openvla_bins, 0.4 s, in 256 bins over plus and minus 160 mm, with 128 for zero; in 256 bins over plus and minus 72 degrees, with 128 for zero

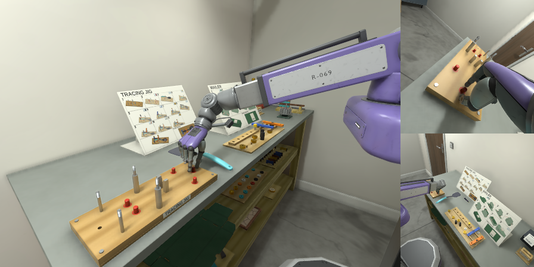R -23 113 657, -3 96 27, -64 19 -75, 5, tips 15 30 122, 15 68 123, 7 33 76, -8 29 69, -18 31 61. Base. Camera 358, -1 -95 -32

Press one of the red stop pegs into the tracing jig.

128 121 125 128 128 128 16 128 128 128 128 127 128 128 128 133 128 129 131 128 129 132 128 128 128
